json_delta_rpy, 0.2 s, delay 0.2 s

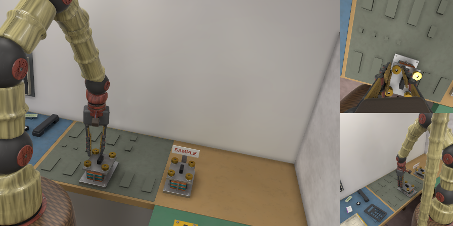R 463 81 79, 0 0 -100, 66 -75 0, 31. Base. Camera -430 -691 883, 78 41 -47, 52 -85 12

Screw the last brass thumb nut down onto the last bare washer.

{"arm": {"position": {"x": -0.4, "y": 0.3, "z": -0.2}, "rotation": {"roll": 0.0, "pitch": 0.1, "yaw": 0.3}, "grip": 0.14}}
